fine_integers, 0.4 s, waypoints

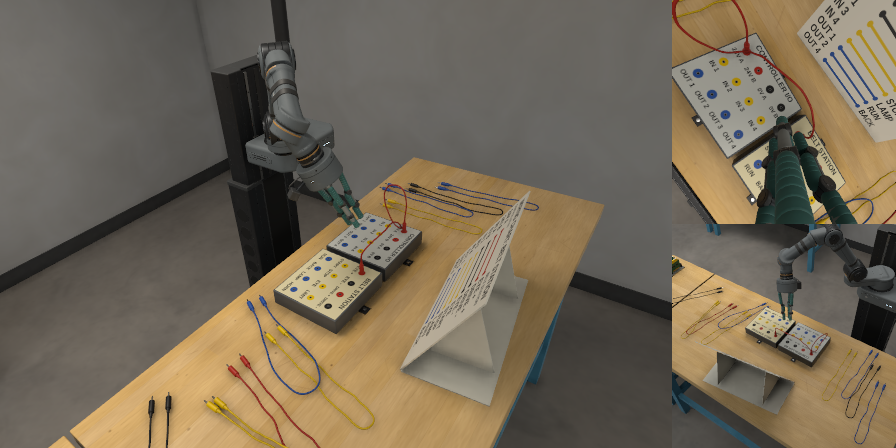R 553 -289 173, 37 28 -89, 88 18 43, 24. Base. Camera 1135 -1095 832, -52 65 -56, 80 59 -5
55302,-28854,17275,17979,23134,6962,2409,0,0,0

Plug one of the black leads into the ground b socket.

55421,-14355,17662,20853,24697,6529,2408,0,-16,-4
